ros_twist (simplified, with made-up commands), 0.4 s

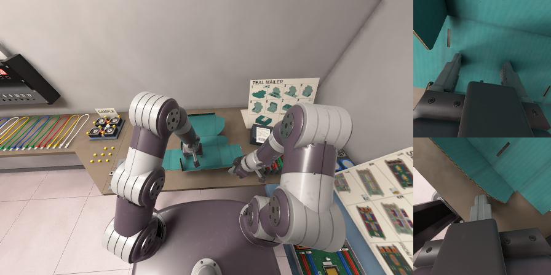R 298 -160 886, 18 38 -91, 83 -56 -6, 0. L 417 32 867, 20 0 -98, 2 -100 0, 70. Base. Head -5 52. Camera 14 -7 1544, 61 -5 -79, -9 -100 0

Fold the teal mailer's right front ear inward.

right_twist: {linear: {x: 0.066, y: -0.001, z: -0.003}, angular: {x: 0.00, y: 0.00, z: 0.00}}
right_gripper: {position: 0.000}
left_twist: {linear: {x: 0.001, y: 0.000, z: 0.007}, angular: {x: 0.00, y: 0.00, z: 0.00}}
left_gripper: {position: 0.070}
cmd_vel: {linear: {x: 0.000, y: 0.000}, angular: {z: 0.000}}
head: {pan: 0.00, tilt: 0.00}
